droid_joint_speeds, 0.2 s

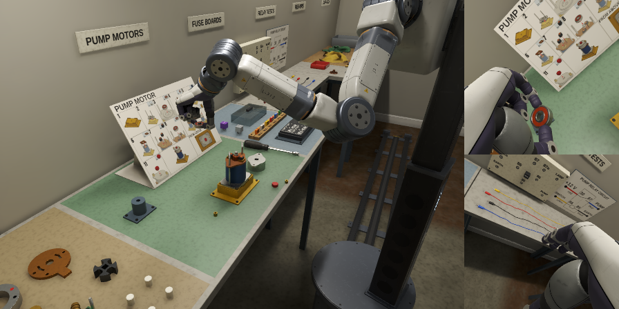R joints -47 65 93 129 93 -98 14, 305 -470 496, 0 0 -100, 100 0 0, 96, tips 15 -12 123, 21 106 124, 4 106 125, -13 107 122, -28 104 102. L joints -15 43 58 94 62 -87 -32, 335 659 265, 0 0 -100, -100 -6 0, 14, tips 17 -26 107, 18 -66 108, 6 -45 64, -10 -42 58, -21 -41 52. Torso joints 900. Camera -264 1165 608, 60 -64 -48, -73 -69 0

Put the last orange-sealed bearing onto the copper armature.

[0.00, -0.01, 0.00, 0.00, 0.00, 0.00, -0.01, 0.00, 0.000, 0.000, 0.000, 0.000, 0.000, 0.000, 0.000, 0.000, 0.000, 0.000, 0.000, 0.000, 0.000, 0.000, 0.000, -0.11, -0.16, -0.12, 0.22, 0.27, -0.09, -0.44, 1.00, 0.000, 0.000, 0.000, 0.000, 0.000, 0.000, 0.000, 0.000, 0.000, 0.000, 0.000, 0.000, 0.000, 0.000, 0.000, 0.000]
